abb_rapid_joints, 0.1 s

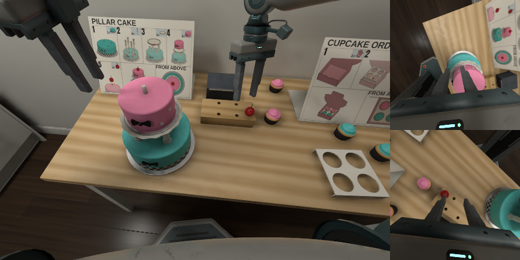R joints 119 34 -126 100 -55 79 31, 546 -211 147, -28 0 -96, -32 94 10, 56. L joints 128 44 -99 121 -58 91 -34, 451 196 307, 1 -1 -100, 94 -34 1, 34. Torso joints 586. Camera 128 -6 541, 58 -5 -81, -8 -100 0
T_ROB_R: MoveAbsJ [119.1,33.7,-125.6,99.7,-54.6,78.9,31.1], vmax, fine, tool0;
T_ROB_R: g_MoveTo 55.8;
T_ROB_L: MoveAbsJ [127.7,44.3,-98.6,121.2,-58.2,91.3,-34.4], vmax, fine, tool0;
T_ROB_L: g_MoveTo 34.4;
Set_torso [585.7];

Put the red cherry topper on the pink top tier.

T_ROB_R: MoveAbsJ [115.1,32.6,-126.5,94.8,-57.6,83.3,33.0], vmax, fine, tool0;
T_ROB_L: MoveAbsJ [128.4,53.3,-99.3,123.0,-59.4,95.7,-40.4], vmax, fine, tool0;
